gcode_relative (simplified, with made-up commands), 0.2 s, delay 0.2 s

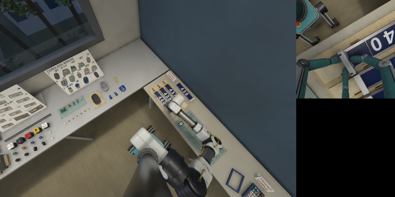R 404 106 17, 2 7 -100, 94 34 4, 23, tips 0 -17 199, 16 9 200, -16 9 199. Base. Camera 20 34 1145, 26 25 -93, 69 -72 0

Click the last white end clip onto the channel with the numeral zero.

G91 G1 X-1.5 Y-14.9 Z4.5 A-0.3 B0.4 C3.3 S21.6
